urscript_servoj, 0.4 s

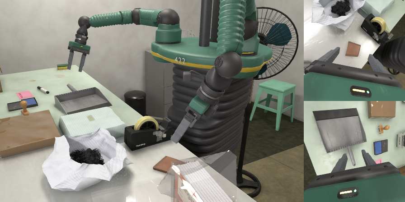R joints 112 90 86 92 98 -66 -102, 355 -636 175, 37 1 -93, 92 -18 36, 55. L joints 16 44 -8 107 50 45 42, 485 238 159, 12 -45 -89, -97 -25 0, 107. Torso joints 793. Base. Camera 1094 693 572, -66 -65 -38, -70 72 -1
servoj([1.9470, 1.5713, 1.5030, 1.6025, 1.7123, -1.1522, -1.7753]) # right
rq_move(128) # right
servoj([0.2763, 0.7710, -0.1372, 1.8613, 0.8712, 0.7936, 0.7270]) # left
rq_move(7) # left
set_torso([0.793])
set_base([0.000, 0.000, 0.0000])

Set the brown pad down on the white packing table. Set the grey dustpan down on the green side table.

halt
